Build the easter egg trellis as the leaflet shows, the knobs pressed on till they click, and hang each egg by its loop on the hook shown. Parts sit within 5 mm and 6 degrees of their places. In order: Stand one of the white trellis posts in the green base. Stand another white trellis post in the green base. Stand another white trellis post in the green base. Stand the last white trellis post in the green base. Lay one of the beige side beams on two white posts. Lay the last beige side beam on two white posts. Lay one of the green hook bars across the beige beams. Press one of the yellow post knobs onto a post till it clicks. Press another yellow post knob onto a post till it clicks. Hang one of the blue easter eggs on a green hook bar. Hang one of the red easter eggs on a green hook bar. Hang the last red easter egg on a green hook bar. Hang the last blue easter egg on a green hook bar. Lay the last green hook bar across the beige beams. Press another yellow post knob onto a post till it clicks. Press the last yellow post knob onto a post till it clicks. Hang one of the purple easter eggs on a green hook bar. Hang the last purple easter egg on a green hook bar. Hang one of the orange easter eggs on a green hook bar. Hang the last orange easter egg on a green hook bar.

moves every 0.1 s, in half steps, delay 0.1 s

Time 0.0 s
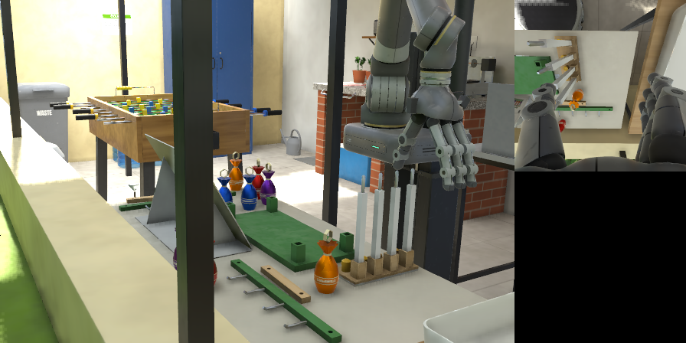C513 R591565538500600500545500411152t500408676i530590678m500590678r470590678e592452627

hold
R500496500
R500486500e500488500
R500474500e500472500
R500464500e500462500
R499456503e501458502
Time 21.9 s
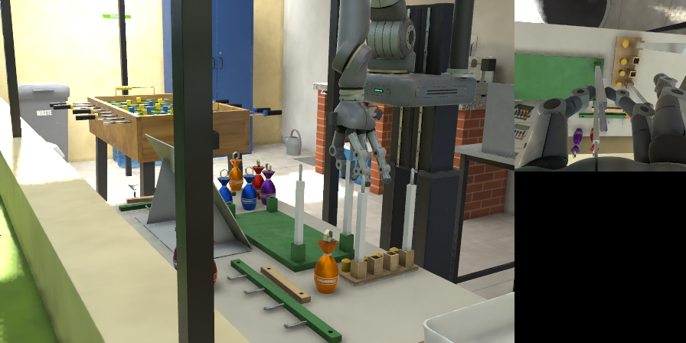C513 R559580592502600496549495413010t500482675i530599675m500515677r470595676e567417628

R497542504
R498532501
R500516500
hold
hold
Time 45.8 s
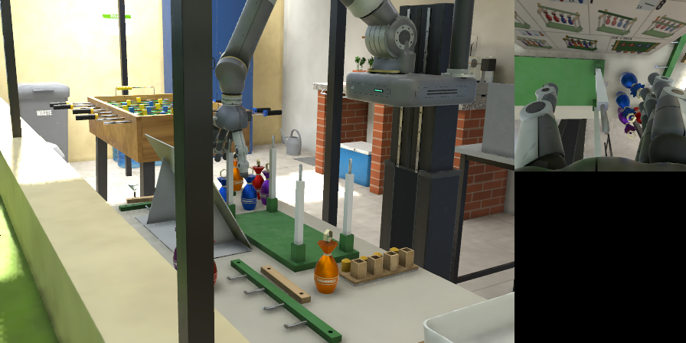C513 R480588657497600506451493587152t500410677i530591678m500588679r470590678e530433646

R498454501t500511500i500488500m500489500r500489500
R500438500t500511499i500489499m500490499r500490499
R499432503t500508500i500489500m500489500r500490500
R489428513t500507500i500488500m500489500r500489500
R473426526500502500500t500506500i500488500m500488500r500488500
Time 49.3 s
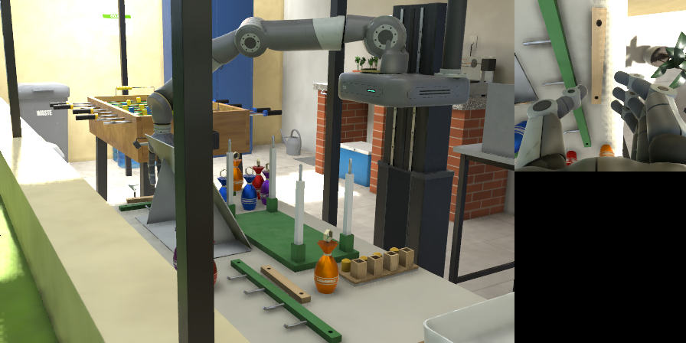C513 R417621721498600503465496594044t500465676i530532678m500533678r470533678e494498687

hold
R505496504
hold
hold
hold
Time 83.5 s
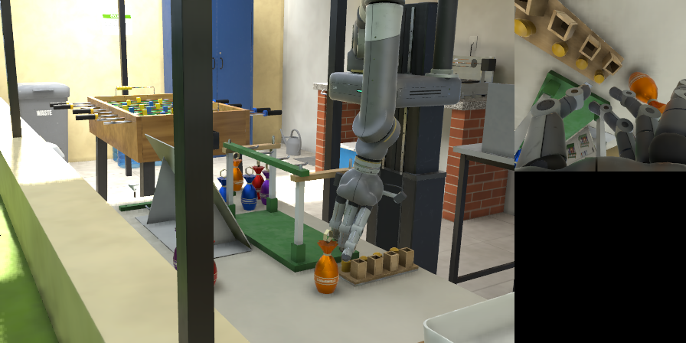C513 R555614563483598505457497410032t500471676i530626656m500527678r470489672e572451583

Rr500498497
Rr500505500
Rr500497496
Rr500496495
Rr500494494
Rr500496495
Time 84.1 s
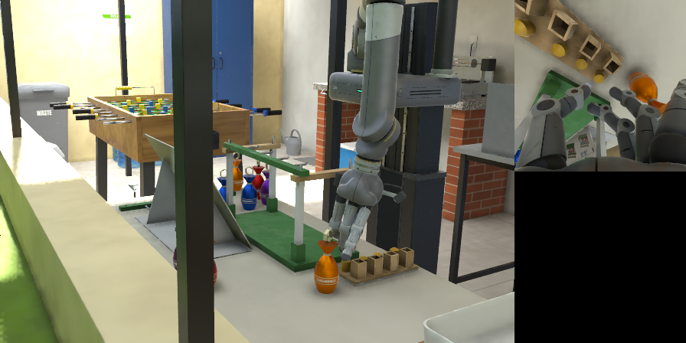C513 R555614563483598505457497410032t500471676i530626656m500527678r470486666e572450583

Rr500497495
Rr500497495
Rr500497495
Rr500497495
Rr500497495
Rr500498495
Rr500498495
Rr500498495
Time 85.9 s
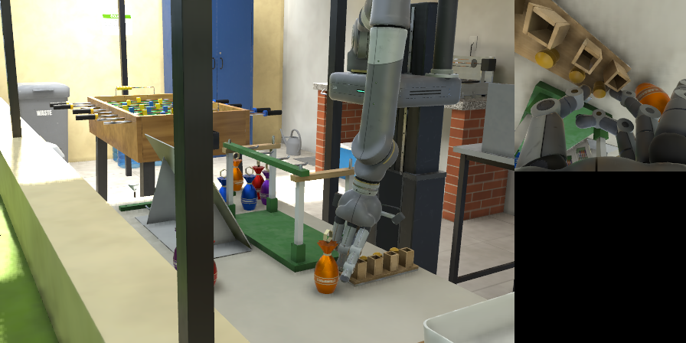C513 R555627563483598505457497410032t500471676i530626656m500527678r470474636e575462577

Rr500500495
Rm500493501r500500495
Rm500491499r500500495
Rm500490498r500500495
Rt500502500m500490498r500500495
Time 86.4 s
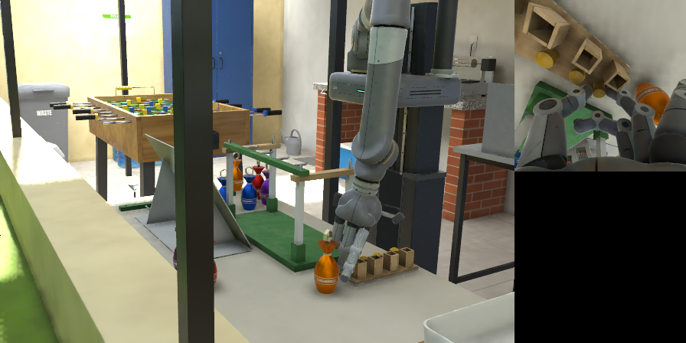C513 R555627563483598505457497410021t500474676i530626656m500519679r470473628e576462577

Rt500504500m500489498r500501495
Rt500506500m500489498r500501495
Rt500508499m500487496r500501496
Rt500510498m500485494r500501497
Rt500511497
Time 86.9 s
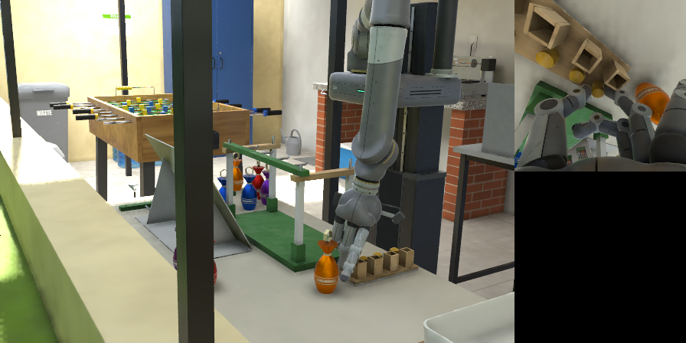C513 R555626563483598505457497410019t500474677i530626656m500516680r470474621e575462577

hold
hold
R500480500
R500460500
R500444500
R500438500
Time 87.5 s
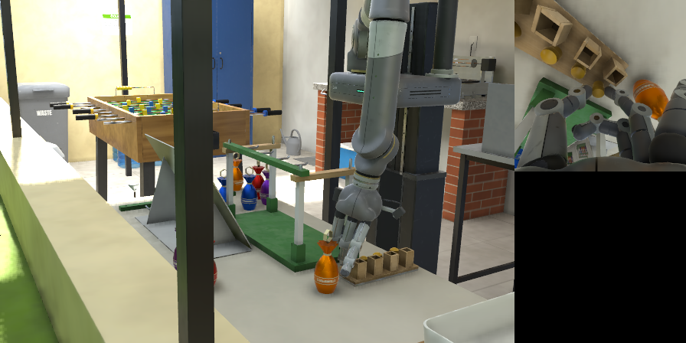C513 R555622563483598505457497410019t500474677i530626656m500516680r470475619e575457579

R499434498e472442536
R498434501
R500434500
R500438500
R500450500
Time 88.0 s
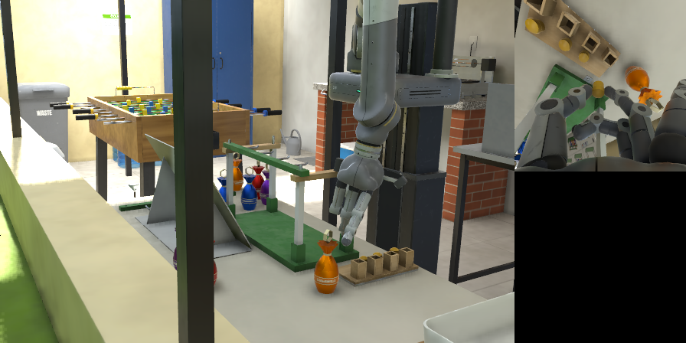C513 R555604563483598504457496410019t500474677i530626656m500516680r470475619e570441589

R500464500
R500480500
hold
hold
hold
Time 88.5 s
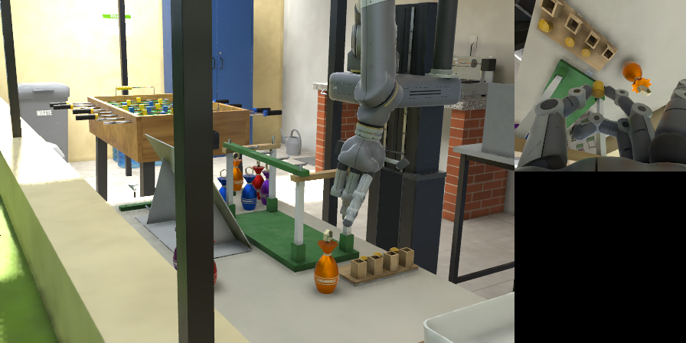C513 R555595563483598505457497410019t500474677i530626656m500516680r470475619e568435595

R492480502t500501499m500498499
R487458505t500499500i500501500m500499500
R480434509500502500500t500499500m500501500
R478416510500504500500
R475408509500506500500
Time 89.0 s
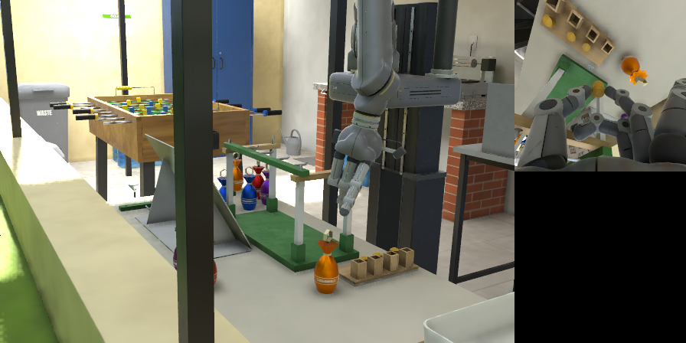C513 R552587564483598505456497410022t500473677i530623659m500518681r470475619e566429601

R474406510502506499500r500501506
R467408514502504499500t500502499i500505496m500502498r500544554
R457414517502504499500t500503499m500501498r500592561
R444428522502506499500i500504497m500500497r500609541
R430450527502506499500t500505498i500500499m500491497r500613487
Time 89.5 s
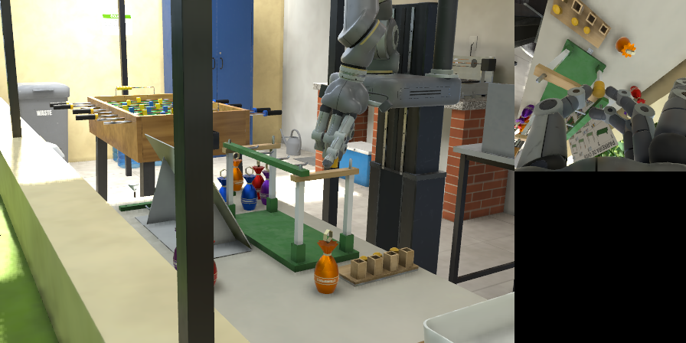C513 R543561568483598505452496412023t500473677i530624658m500520679r470511671e563414622

R427486529502506499500t500509497i500497503m500483495r500566478
R436518524t500516494i500494505m500474490r500527487
R459534513t500522491i500493505m500467484r500496503
R482530505t500521492i500492506m500471486r500492505
R496516502t500518493i500494504m500474488r500492505
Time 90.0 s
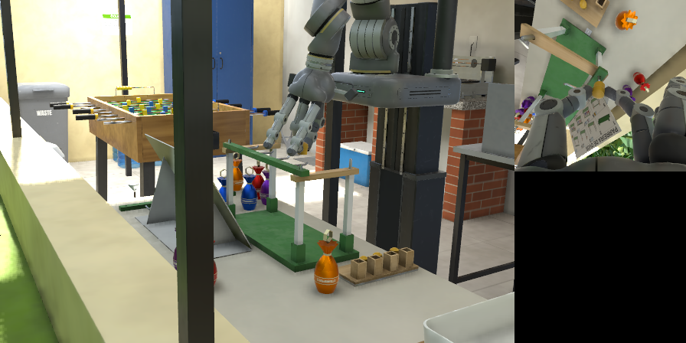C513 R527559574484599506449498414017t500475676i530616665m500516678r470614666e557413627

R501504502t500517494i500498501m500475489r500492505
Rt500516494m500476490r500492505
Rt500515495i500503498m500477491r500492504
Rm500478491
R500502500502500499500t500514495i500504497m500479491r500496502
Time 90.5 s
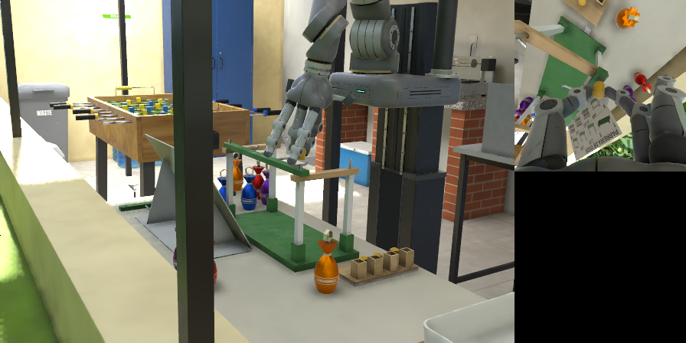C513 R526561574484598507449497414018t500475676i530604673m500516678r470601674e557414625

R499502498505500497500r500496502
R499502498504500495500t500513496m500480492
R499502498504500495500m500481492
R500502500505500497500
R499502498505500497500t500512496m500482493
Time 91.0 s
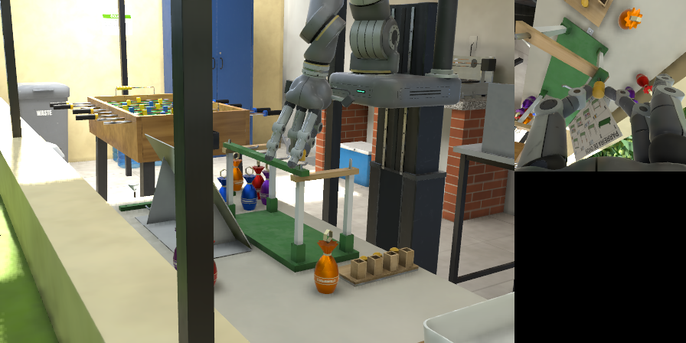C513 R526562574487599510449502414018t500475676i530602674m500516678r470595676e555415624

R499502498506500494500
R498504501506500494500
R498504501505500497500
R500506500504500498500
R501514497
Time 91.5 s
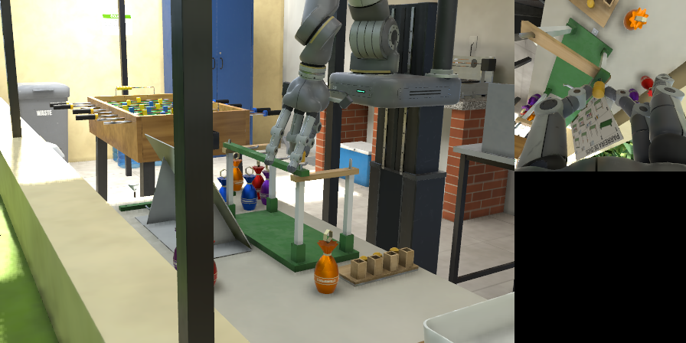C513 R526563574490598515449508414018t500475676i530602674m500516678r470595676e552418622

R499520498
R500520500
R501518502
R501518502
R498520501
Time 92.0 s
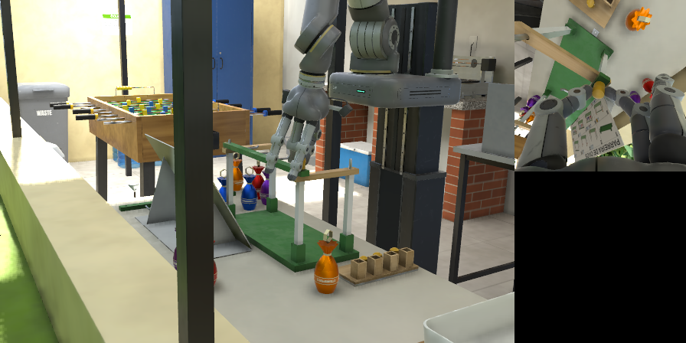C513 R526567574491598516449509414018t500475676i530602674m500516678r470595676e550420619

R498520501
R498514501t500514495m500479491
R501490502i500506496m500481492
R502478504m500482493
R501482502t500509497m500488496r500499500
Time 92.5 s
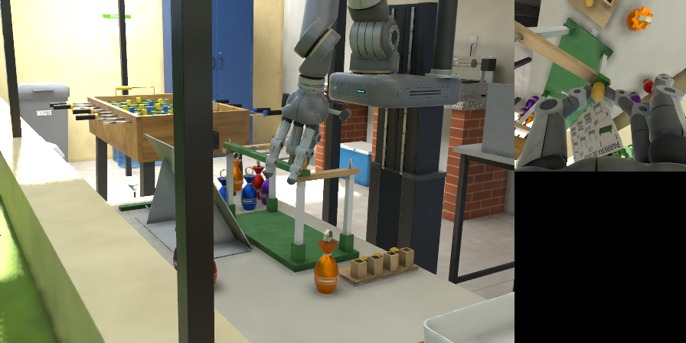C513 R526569574491598516450509414015t500476676i530602674m500514677r470595676e550421618

R500492500t500506498i500505497m500493498
Rm500493498
Rt500507498i500505497m500491497r500501500
R500498500t500507498m500493497
R500500500t500505498i500501499m500494498
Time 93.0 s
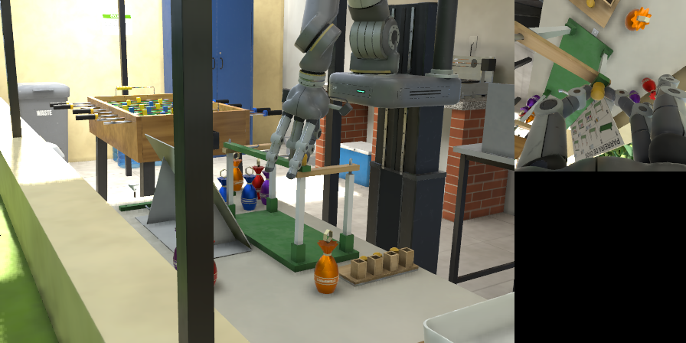C513 R526566574491598516449509414016t500475676i530607671m500514678r470595676e551419620

R500510500t500502499i500499500m500498499r500499500
R500518500t500499500i500499501m500501500
R500512500t500498500i500499501m500502500
Rt500497500i500500501m500503500
Rt500496500m500504500
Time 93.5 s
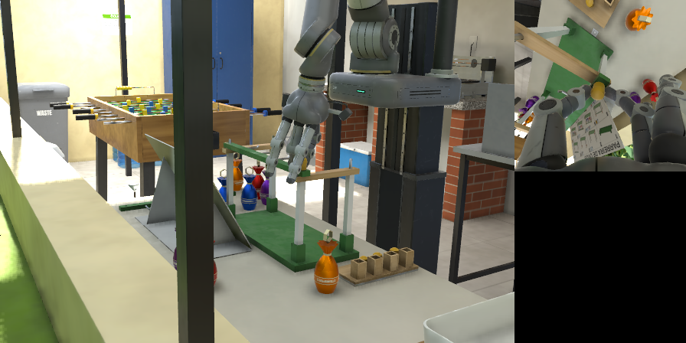C513 R526569574491598516450509414020t500473676i530607671m500516678r470594676e550421618

Rt500496500i500508494m500509500r500514493
Rt500499500i500507495r500517491
Rt500502500i500513490r500517490
R498478501t500502500r500516489
R498448501r500513490
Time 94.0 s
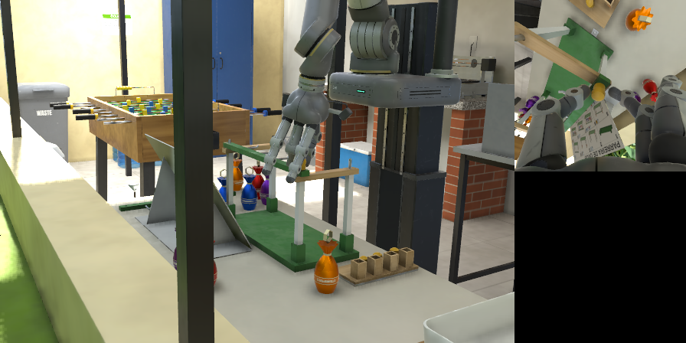C513 R526568574491598516450509414031t500471676i530612668m500525678r470611667e550421618

R513428499500496500500m500501500r500510492
R535424501499490498500r500506495
R560440501498478496500
R583466502497462495500
R593492499496448493500
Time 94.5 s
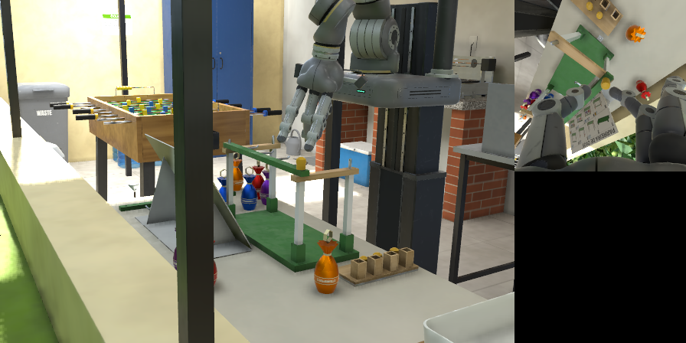C513 R536551574490599512461508408031t500472676i530615666m500526678r470624657e558411629

R590514498495442491500
R581532499496440489500
R575542500498442488500
R572552502498440488500
R570558503499440487500
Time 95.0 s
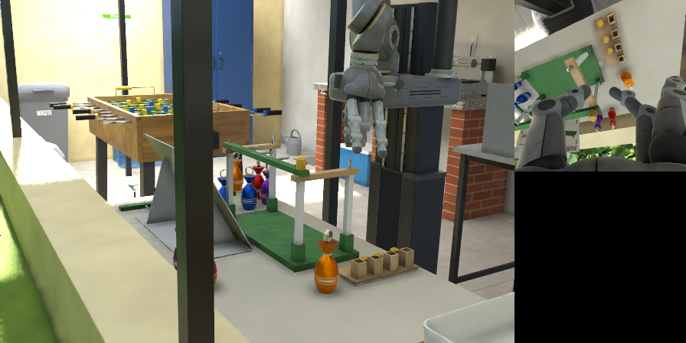C513 R559558573494600504517505402031t500472676i530615666m500526678r470624657e563410631

R562562505500440488500
R557568508500440488500e464540447
R551572511502442487500e463548441
R545574512503442489500e473554438
R542576514503440489500e478560435
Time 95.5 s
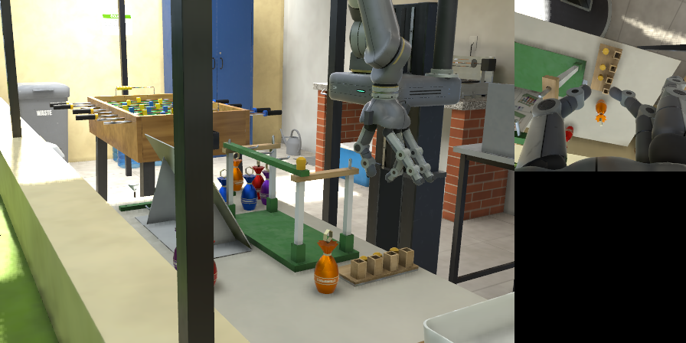C513 R576577575503600506569502428031t500472676i530615666m500526678r470624657e555420616

R538578516506440490500
R532582517507442492500
R530586518506444494500
R527586517504454495500
R522584515504468495500
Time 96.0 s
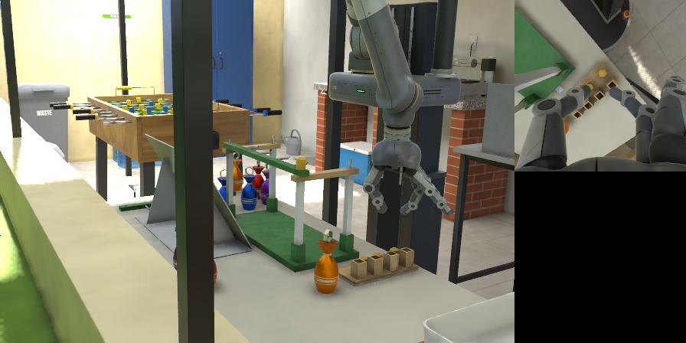C513 R586600580505599515597498477031t500472676i530615666m500526678r470624657e552439597

R516568512502482499500
R507548508500492500500
R504524503
hold
hold
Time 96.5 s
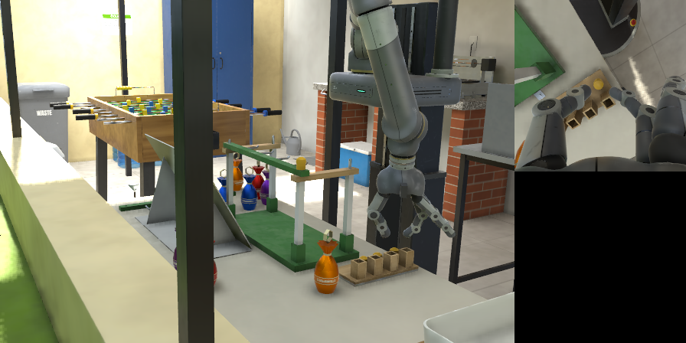C513 R588614582505598517599497489031t500472676i530615666m500526678r470624657e556453586

R500500500
hold
R498518501
R498544501
R500556500
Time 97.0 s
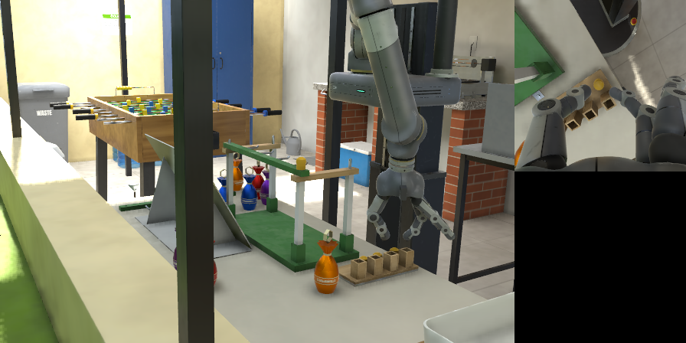C513 R588617582505598517599497489031t500472676i530615666m500526678r470624657e557454585

R500552500
R498532501
R501512502
hold
hold
